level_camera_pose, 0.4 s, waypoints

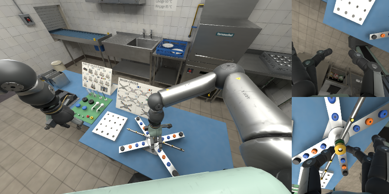R 51 624 236, 2 100 -7, 15 -7 -99, 22, tips 0 -21 144, 23 78 145, 0 19 146, -23 78 145. L -355 445 217, -9 100 1, 99 9 -6, 38, tips 0 29 145, 23 -102 129, 0 -27 146, -23 -102 130. Base. Head -7 47. Camera 780, 0 73 68, 100 0 0
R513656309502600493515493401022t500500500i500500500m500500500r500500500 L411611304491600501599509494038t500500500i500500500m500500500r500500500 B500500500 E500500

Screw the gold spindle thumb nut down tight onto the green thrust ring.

R513656309496600495434493425007t500513495m500479492 L411611304491600500599509495038r500498499 E502500
